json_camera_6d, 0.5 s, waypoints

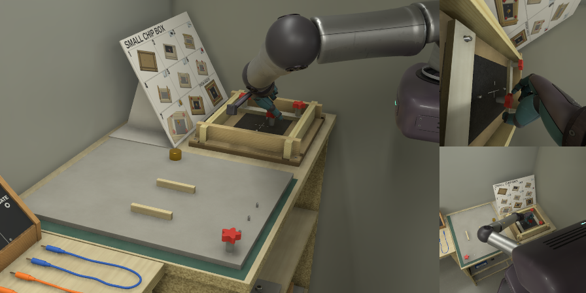R 148 -96 1625, 56 55 62, -43 -44 79, 31, tips 15 15 124, 15 78 125, 6 43 74, -10 40 64, -22 40 58. Base. Camera 630, 4 -91 -41
{"arm": {"position": [0.148, -0.096, 1.625], "rotation": [-0.708, 0.707, 0.012, -0.430, -0.443, 0.787], "gripper": 0.031, "thumb": [0.015, 0.015, 0.124], "index": [0.015, 0.078, 0.125], "middle": [0.006, 0.043, 0.074], "ring": [-0.010, 0.040, 0.064], "little": [-0.022, 0.040, 0.058]}, "base": [0.000, 0.000, 0.000]}

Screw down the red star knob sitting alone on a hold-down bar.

{"arm": {"position": [0.150, -0.129, 1.611], "rotation": [-0.697, 0.705, -0.133, -0.550, -0.406, 0.730], "gripper": 0.022, "thumb": [0.015, 0.021, 0.124], "index": [0.015, 0.071, 0.125], "middle": [0.006, 0.043, 0.074], "ring": [-0.010, 0.040, 0.066], "little": [-0.021, 0.039, 0.059]}, "base": [0.000, 0.000, 0.000]}
